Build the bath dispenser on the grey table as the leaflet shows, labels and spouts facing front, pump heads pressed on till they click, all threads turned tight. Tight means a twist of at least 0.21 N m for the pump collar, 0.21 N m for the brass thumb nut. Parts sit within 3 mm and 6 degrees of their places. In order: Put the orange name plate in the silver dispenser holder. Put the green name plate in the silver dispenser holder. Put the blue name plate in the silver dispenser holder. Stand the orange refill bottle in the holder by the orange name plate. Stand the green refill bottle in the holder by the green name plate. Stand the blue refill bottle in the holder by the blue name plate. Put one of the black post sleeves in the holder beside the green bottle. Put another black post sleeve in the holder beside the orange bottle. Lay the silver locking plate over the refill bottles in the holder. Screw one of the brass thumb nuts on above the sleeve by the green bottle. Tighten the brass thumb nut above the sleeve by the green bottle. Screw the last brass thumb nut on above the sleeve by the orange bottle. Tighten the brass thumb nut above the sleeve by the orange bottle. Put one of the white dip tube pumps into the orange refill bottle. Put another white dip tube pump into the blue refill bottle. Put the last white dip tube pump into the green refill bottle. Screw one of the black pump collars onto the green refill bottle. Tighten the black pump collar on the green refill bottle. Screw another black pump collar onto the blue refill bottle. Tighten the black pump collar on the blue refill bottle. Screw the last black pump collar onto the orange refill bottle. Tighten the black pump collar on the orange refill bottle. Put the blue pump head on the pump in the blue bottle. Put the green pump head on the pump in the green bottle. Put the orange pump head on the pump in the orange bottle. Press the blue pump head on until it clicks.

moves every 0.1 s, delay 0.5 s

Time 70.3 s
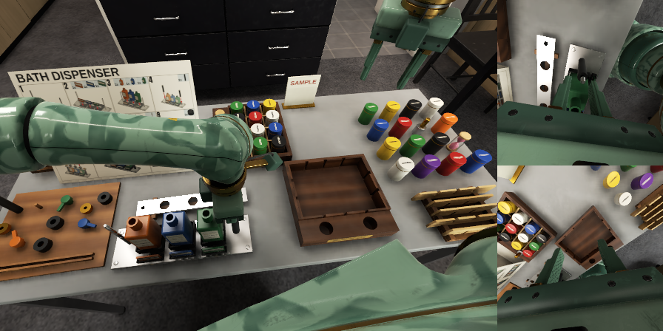C555 R563572351499600501593501462059e616527302 L486614300498600501517501402030e420540282 E478555

L436498506501477498500
L436499506501476499500
L437500506502476499500
L437500506502476499500
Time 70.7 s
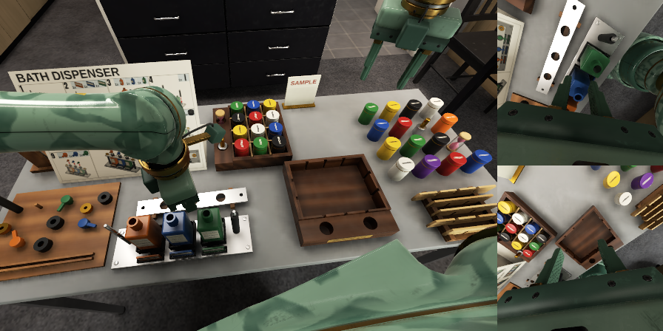C555 R563572351499600501593501462059e616527302 L464606302501600502545502410030e400533272 E478555

L436501506502477499500
L436502506502477499500
L436503506503477500500
L436504506503476500500
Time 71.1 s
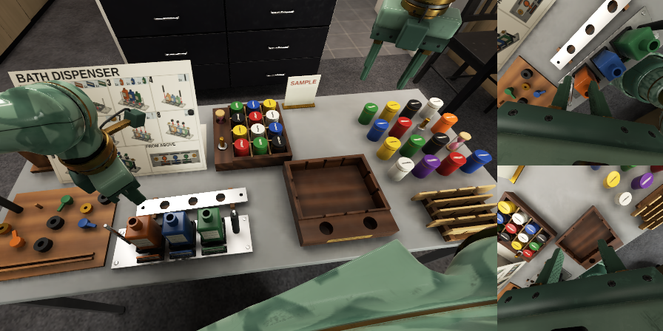C555 R563572351499600501593501462059e617527302 L437605304503600505572501431030e382533256 E478555

L436504506503477500500
L436505507503477500500
L436505507503477500500
L437506506503477500500
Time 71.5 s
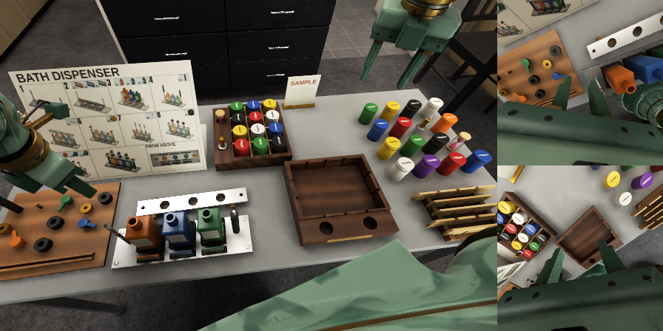C555 R563572351499600501593501462059e617527302 L410605306504600509591501459030e373534241 E478555

L437507506503477501500e500503500
L437509506503477501500
L444509506503480501500
L457511504502484501500
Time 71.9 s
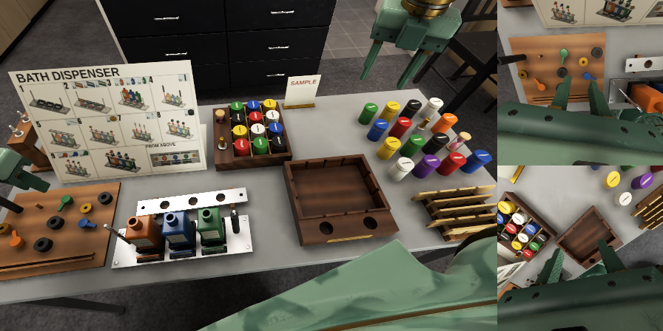C555 R563572351499600501593501462059e617527302 L383607308500599514600501492030e369536232 E478555

L474509503502490502500
L489504502
hold
hold
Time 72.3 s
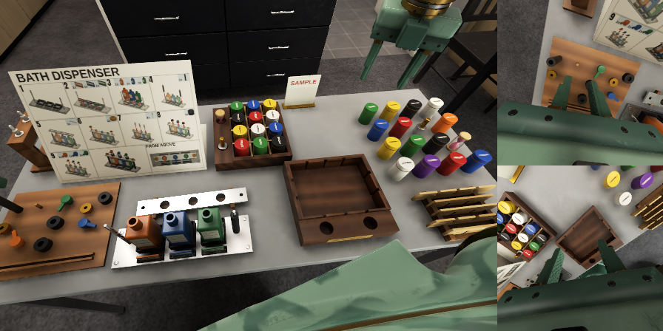C555 R563572351499600501593501462059e617527302 L356610310495598517597500526030e369538231 E478555

L501500500500500500500
hold
hold
L501512500
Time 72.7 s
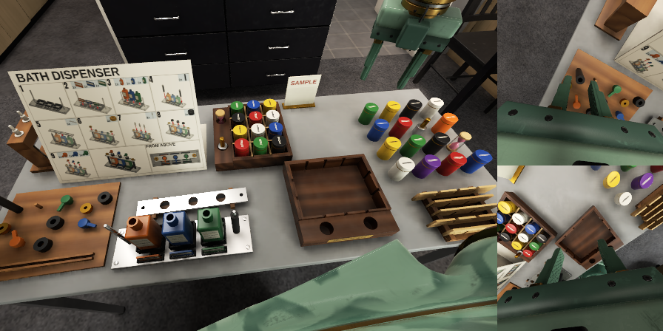C555 R563572351499600501593501462059e617527302 L344614310491598518591501541030e370541234 E478555

L501524500
L501528499
L500523499
L500514500
L500505500
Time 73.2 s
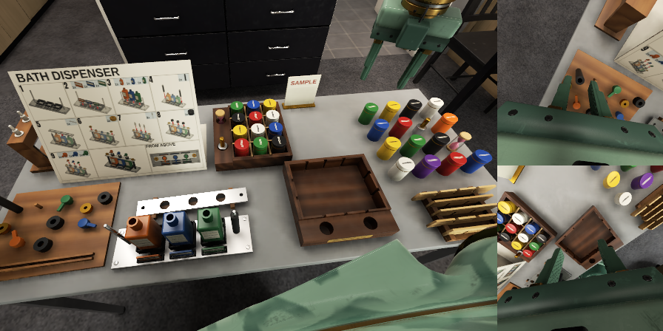C555 R563572351499600501593501462059e617527302 L344614311491598518591501541030e370541234 E478555

hold
hold
hold
hold
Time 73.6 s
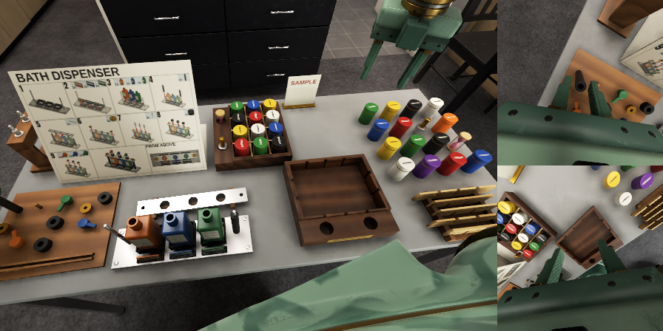C555 R563572351499600501593501462059e617527302 L344624311491598518591501541030e371546236 E478555

hold
L500498499
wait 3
L500500500500500500478
hold
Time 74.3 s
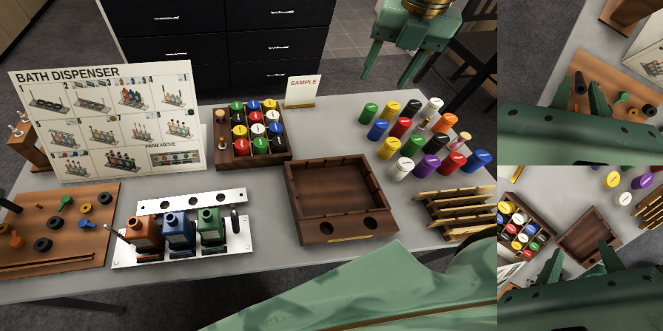C555 R563572351499600501593501462059e616527302 L344625311491598518591501541030e372547237 E478555

hold
hold
L501492500
L501479500
L509467498500503500500e494480490
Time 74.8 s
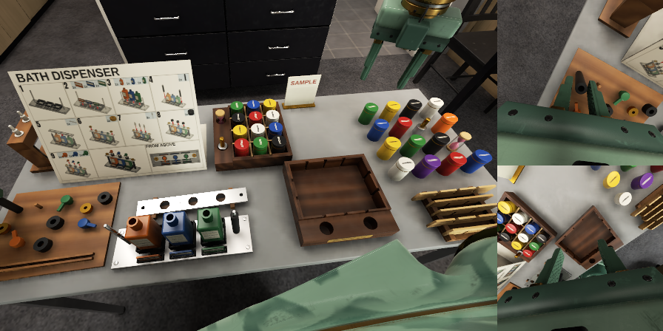C555 R563572351499600501593501462059e616527302 L344625311491598518591501541017e372547237 E478555

L526463493500509500500
L542464488499516500500
L554468485499520499500
L560473484499523499500
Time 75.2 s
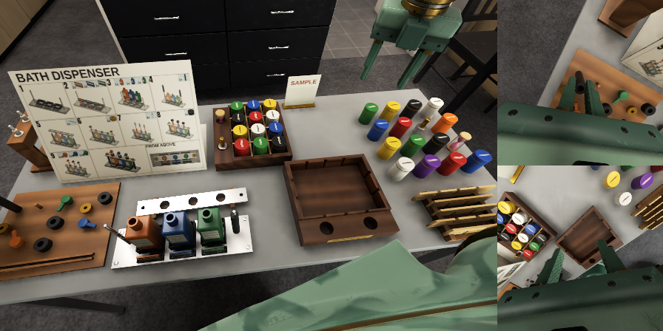C555 R563572351499600501593501462059e617527302 L344623311491598518591501541016e372547236 E478555

L562476483499524499500
L563477483499524500500
L564479483499524500500
L565481482499525499500e501489501
